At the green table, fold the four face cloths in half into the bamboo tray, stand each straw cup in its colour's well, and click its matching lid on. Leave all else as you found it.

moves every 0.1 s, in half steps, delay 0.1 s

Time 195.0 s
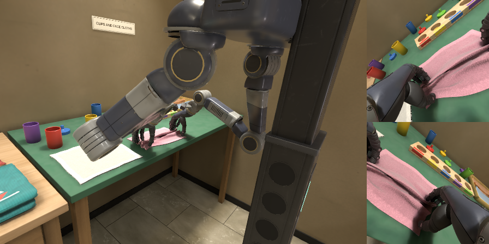C519 R502595495497600497423499564058t515514625i521585626m504590625r487589622l472589609e580576437 L467595458502600504576501436039t516473624i521424625m504415625r487415622l473415610e452552368

R501502499i500496499m500494500r500492500l500495499 Lt499503500m500505500r500510500l500508499
Ri500497500m500495500r500494500l500496498 Lt499504501
Rr500496500l500497499
Ri500498500m500496500r500497500 Lt500503501l500501500
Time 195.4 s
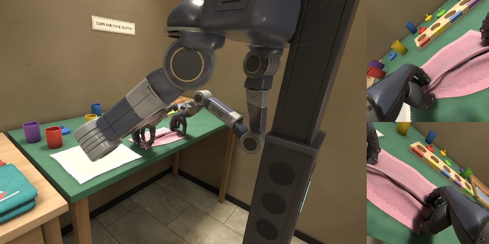C519 R502595495496600498424499564054t516514624i521581625m504585625r487578622l473580609e580576436 L468595458502600504576501436032t515474623i521430625m504424625r487431622l472429609e452552368

Rl500498500 Lr500501500l500501500
R501496499t499499500i500499500r500499500l499500500 L501494499t500503500i500499500m500501500r500499500l500499500
R501486499499500499500t499498500i500501500m500499500r500503500l500503500 L501484499499500499500t500507500i500494501m500497500r500493500l500494501
R500476500497500497500t499497500i500503500m500501500r500507500l500505500 L500476500497500497500t500511501i500489501m500493501r500488500l501490500
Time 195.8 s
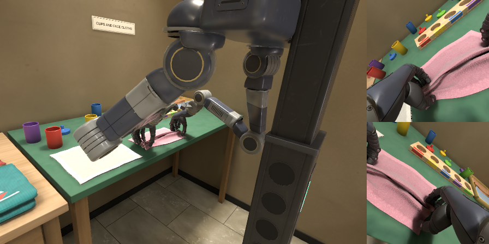C519 R502594495497600497424500564052t515514624i521580625m504582625r487576622l472579609e580576437 L468594458503600504576500436038t515479624i521428625m504424625r487430622l472428610e452551369

R499470501497500497500t500497500r500507500l500507500 L499470501497500497500t500511500i500489500m500492500r500488500l500487500e489484512
R493468507496500496500r500505500 L491468505496500496500t500507500m500495500r500491500l500490499
R484466512493500493500i500501500 L482468513495500494500
R476474519493500493500 L479476519493500493500
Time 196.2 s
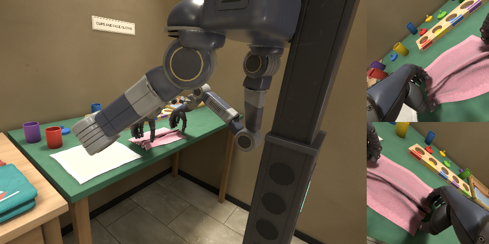C519 R501588496500600494424504564057t515511624i521582625m504583625r487583622l472585609e576576442 L466588459506600501576496436057t515489624i521417625m504417625r487417622l472415609e450549371

R475488523493500493500 L478488520493500493500
R475496523495500494500 L478496517495500494500
R475498520496500496500 L479498516496500496500
R476500518496500496500 L482500513496500496500
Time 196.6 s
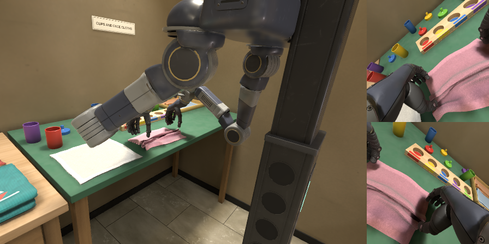C519 R495586502506599489424511564057t515511624i521583625m504583625r487584622l472586609e566574455 L461586464511599496576488436058t515490624i521417625m504417625r487416622l472414609e448545376

R479500519497500497500 L487500512
R485500513499500499500 L491500508500500497500
L497498503
hold
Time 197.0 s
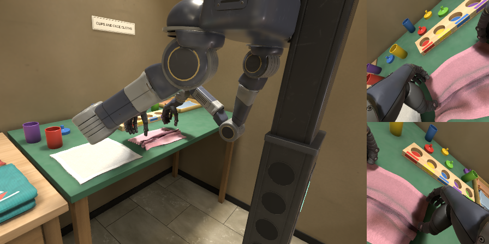C519 R491586505508599488424514564057t515511624i521583625m504583625r487584622l472586609e562573459 L459586466514599495576486436058t515490624i521417625m504417625r487416622l472414609e448544377

hold
hold
R497504503496500496500 L497506503495500497500
R494510508492500491500 L494510505492500491500e495488515
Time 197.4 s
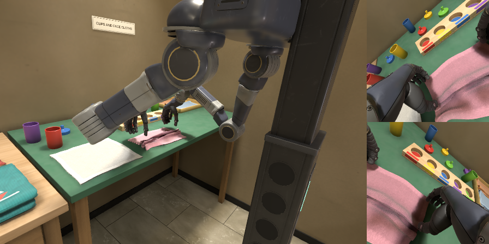C519 R491586504508599487424514564057t515511624i521583625m504583625r487584622l472586609e562573459 L459586466514599494576485436058t515490624i521417625m504417625r487416622l472414609e448544377

R492514509492500491500 L494514508492500491500
R494516508492500491500 L495516507492500491500
R497518503493500493500 L498516504496500493500
R500518500 L499518501497500497500
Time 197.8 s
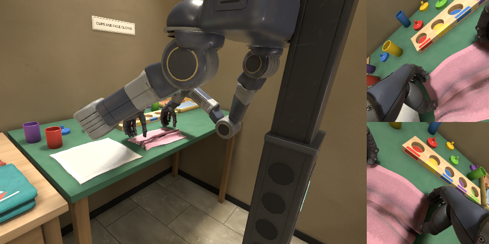C519 R490590506516597480426525562057t515511624i521583625m504583625r487584622l472586609e558571463 L457590468521597488574476437058t515490624i521417625m504417625r487416622l472414609e448543380

R500516500500500497500 L499518499499500499500
R500512500 L501514499499500499500
R500506500500500500500 L501508499
L501502499
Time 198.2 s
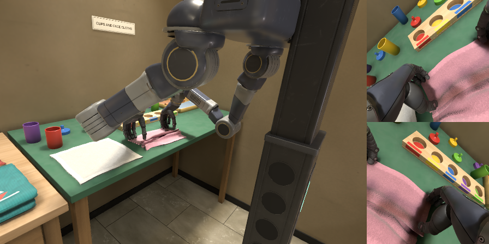C519 R489593506517597480426526562057t515511624i521583625m504582625r487584622l472586609e558571463 L457593468522597486574474438058t515490624i521417625m504417625r487416622l472414609e448544381

Ri500501500
Rm500501501
Rm500502501 Li501500501
R497500503 L497500503
R494500505 L493500507
R491500508i500502500 L490500509i500499500
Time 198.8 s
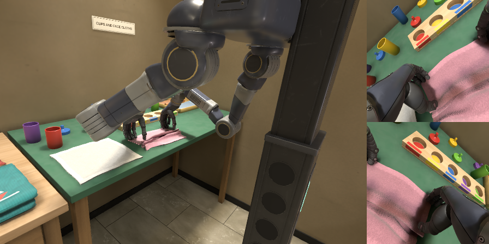C519 R489593507517597480426526562057t515511624i521582625m504582625r487584622l472586609e558571463 L457593468522597487574474438057t515490624i521418626m504418625r487416622l472414609e448544381

R488500511m500503500 L488500511i500498500m500498500
R485500511 L485500511i500497500
R485500511m500504500 L484500512m500497501
R484502512 L482500513i500496500
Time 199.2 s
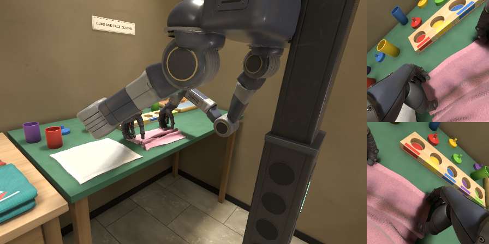C519 R487593509517597480426526562057t515511624i521583625m504582625r487584622l472586609e556570465 L454593470523596486574474438056t515490624i521419626m504418625r487416622l472414609e448543382

R484500515m499504501 L481500515
R484500515i500503501 L482500516
R481500515 L481500517i500497499m500497500
R481500515 L479500516e496486514
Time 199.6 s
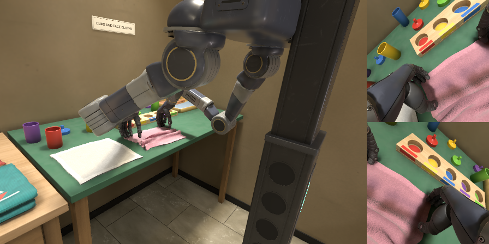C519 R483593512517596480426526562057t515511624i521582625m504582625r487584622l472586609e554568468 L450593473523596486574474438057t515490624i521417626m504418625r487416622l472414609e448541385

R481502515i500503500m500504500 L479500516m500496500
R482500516 L482500516i500497500
R482500516 L482500516i500498500
R482502516 L481500515
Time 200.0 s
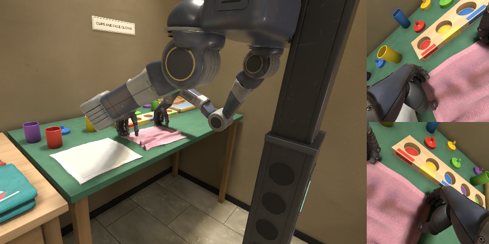C519 R478593516517597480426526562058t515511624i521583626m504584625r487584622l472586609e549565472 L445593478522597486574474438059t515490624i521416625m504416625r487416622l472414609e448538389

R482500513i500503499 L481500515i500499501
R484500512i500504499 L484500515
R487502512m501503501 L485500513
R487502512 L485500511m500498501
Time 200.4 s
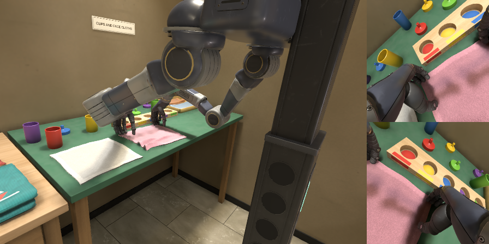C519 R474593519517597480426526562058t515511624i521584625m504584625r487584622l472586609e547563474 L441593481523596486574474438058t515490624i521417626m504416625r487416622l472414609e449537392

R488500511 L485500511
R490500509 L490500509
R490502507m500504501 L491502508
R494500503 Li500498499
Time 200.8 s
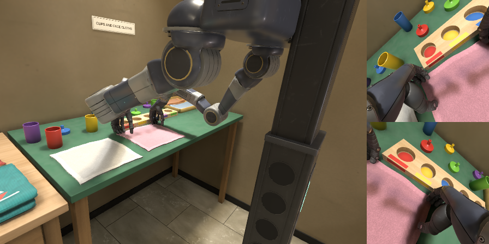C519 R472593521517597480426526562058t515511624i521584625m505582625r487584622l472586609e545561476 L439593483522597487574474438058t515490624i521417626m504417626r487416622l472414609e449536395

Ri501502501m499505501
hold
Rm499505500
R501500499 L500498497m500496500
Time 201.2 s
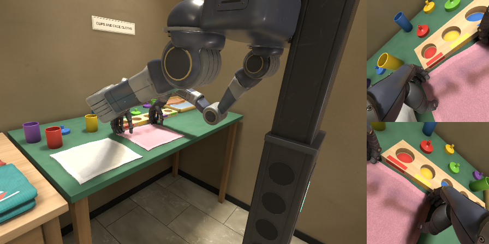C519 R471593522517597480426526562058t515511624i521584626m504583626r487584622l472586609e544561476 L438593484522597487574474438058t515490624i521416625m504417626r487416622l472414609e449536395

R503494497501500501500 L502492496501500501500
R506486495503500503500 L504484496503500503500
R509484492504500504500i500501499 L509484492504500504500i500501500m500499500
R512486489504500504500i500499499m500498500 L512486489505500506500m500502500
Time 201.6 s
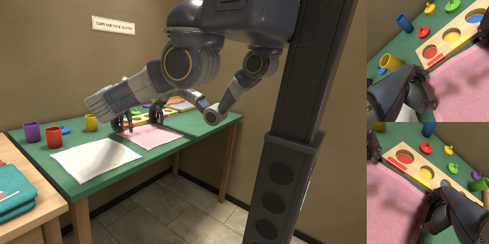C519 R472591521515597482426524563061t515511624i522586626m503587626r487584622l472586609e545562475 L438591483521597488574476438060t515490624i521415625m504414626r487416622l472414609e449536394

R516492485505500506500i499498500m501496500 L518492484505500506500e494504481
R521496481505500506500 L522498480505500506500m500502500e494506478
R525500477505500506500 L528500478505500506500
R528500475507500507500m500499500 L530498473505500506500
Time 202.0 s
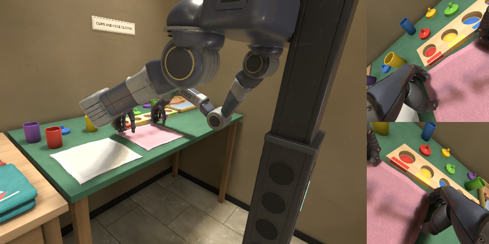C519 R476590518510598486425517564058t515510624i521584626m504584626r487584622l472586609e551566470 L443590480516599493576483437059t515490624i521416625m504416626r487416622l472414609e447538387

R531498475507500507500 L531498472505500506500
R531498475505500506500 L530498473507500507500
R527502476504500507500 L525502477507500507500
R520504480504500507500 L521504481504500507500
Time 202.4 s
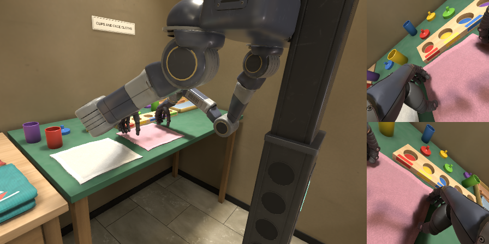C519 R482590513505599490424511564058t515510624i521584626m504583626r487584622l472586609e557570465 L448590475511599497576490436059t515490624i521416625m504416626r487416622l472414609e447542382

R516512485505500506500 L516512485503500506500
R512518489504500504500 L512518489504500504500
R507520493 L507520493e502508490
R503516497 L504516496
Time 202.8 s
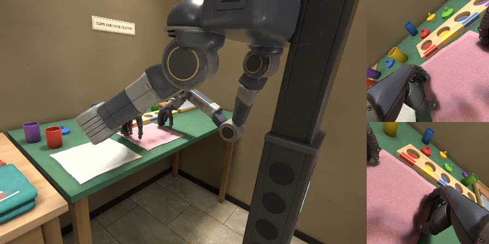C519 R484594510501600493424505564058t515510624i521584626m504583626r487584622l472586609e563573458 L451594472507600500577495436059t515490624i521416625m504416626r487416622l472414609e449545378

R501510499 L501510499
hold
hold
R504502496 L504500496
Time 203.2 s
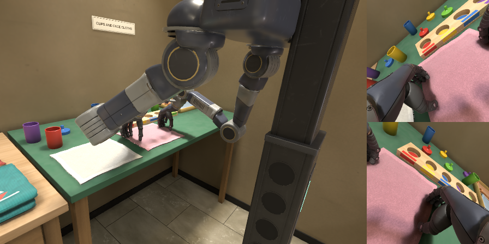C519 R484595510501600493424505565058t515510624i521583626m504583625r487584622l472586609e563574457 L451595472507600500577495436058t515490624i521416625m504416625r487416622l472414609e449546378

R509502495i501500500 L507500493m500501500
R512502492 L510500491
R513502488 L512500489
R515502487i500499499m499498500 L513500488
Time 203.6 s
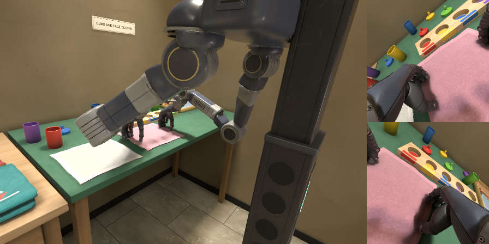C519 R486595509501600493424505565060t515510624i522584626m504586626r487584622l472586609e565574456 L453595471507600500577495436059t515490624i521416625m504415625r487416622l472414609e449546377

R515502487 L516500488m500503499
R516502485m500497500 L515500487
R516502485m500496499 L513500488m500503500
R515502487 L513500488
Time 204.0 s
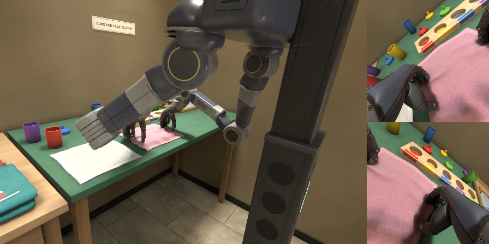C519 R489595507501600494424505565059t515510624i521583625m504586625r487584622l472586609e567575453 L456595468507600500577495436058t515490624i521416625m504416625r487416622l472414609e450548375

R515502487i500500501m500495500 L513500488
R513500488m500496500 L513500488
R513500488m500496500 L513500491m500503500e497498497
R512502489i499499500 L512500492
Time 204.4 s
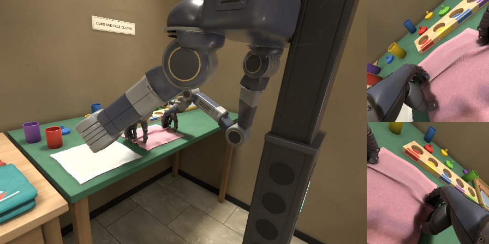C519 R491595505501600493424505565059t515510624i521584626m504584625r487584622l472586609e568575451 L458595466507600500577495436058t515490624i521416625m504416625r487416622l472414609e451549374

R509502492 L509500492
hold
hold
hold
L499500501
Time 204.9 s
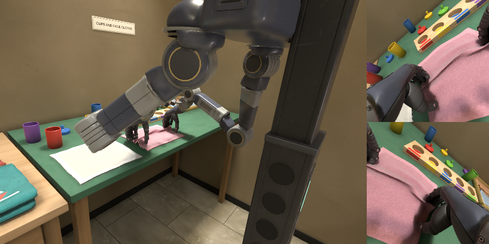C519 R492595504501600493424505564058t515510624i521584626m504583625r487584622l472586609e569576450 L459595465507600500577495436058t515490624i521416625m504417625r487416622l472414609e450549374

Ri500498500 L494500505
Rm501497500 L491498508m499501500
L490498509
L490498509m500497500
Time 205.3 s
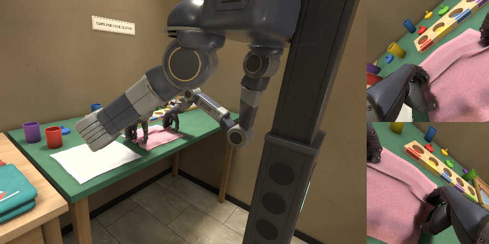C519 R492595504501600493424505564058t515510624i521584626m504583625r487584622l472586609e569576450 L458595467507600500577495436056t515490624i521416625m503420625r487416622l472414609e450548375

R503500497m500498500 L491500508
Ri500498500 Lm500496501
Rm500499500 L499498499
Li500500501m500496501
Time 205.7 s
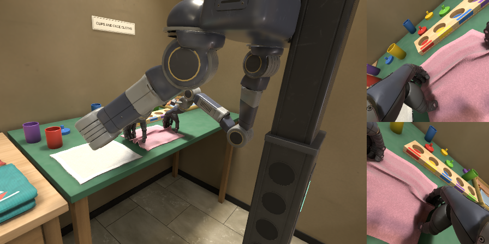C519 R493595504501600493424505564057t515510624i521583626m504583625r487584622l472586609e570576450 L456595468507600500577495436057t515490624i521417625m504418625r487416622l472414609e450548375

hold
Rt500504500i500495500m500495500r500496500l500495500 Lt500495500i500505500m500503500r500504500l500505500
R500502500t500505500r500495500 L499500501m500505500r500505500l500506500
Ri500495500r500495500l500495500 L497500503t500495500i500505500m500505500r500505500l500506500
Rt500504500i500495500m500495500r500495500l500495500 L497500503t500496500i500505500m500505500r500505500l500506500
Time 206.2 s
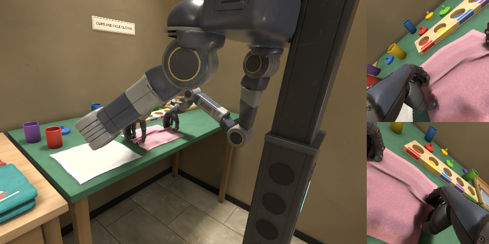C519 R492595504501600493424505564051t515514624i521580626m504580625r487580622l472581609e569576450 L456595468507600500577495436050t515486624i521421625m504420625r487420622l472419609e450547375

R501502499499500499500t500504500i500495500r500495500l500495500 L497500503499500499500t500496500i500505500m500505500r500506500l500506500
Rt500504500i500494500m500495500r500495500l500495500 L497500503t500496500i500505500m500505500r500506500l500506500
R501502499t500504500i500494500m500495500r500495500l500495500 L499500501t500496500i500505500m500505500r500506500l500506500
R501502499497500497500t500504500i500494500m500495500r500495500l500495500 L500500500499500499500t500496500i500505500m500505500r500506500l500505500
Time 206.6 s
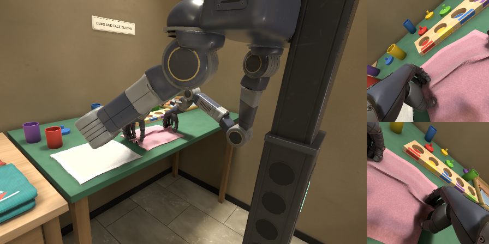C519 R492595504501600493424505564043t515519624i521576626m504578625r487574622l472575609e569575451 L455595469507600499577494436040t515481624i521426625m504426625r487427622l472427609e450547376

R501502499t500504500i500493500m500495500r500495500l500495500 L500500500t500496500i500505500m500505500r500506500l500505500
R501502499t500504500i500493500m500494500r500495500l501495500 L501500499t500496500i500505500m500506500r500506500l500505500
R501502499499500499500t500504500i500492499r500495500l501495500 L506500497499500499500t500496500i500505500m500506500r500506500l500505500
R501502499t500505500i500491499m500494500r500495500l500495500 L509500495t500495500i500505500m500506500r500506500l500505500
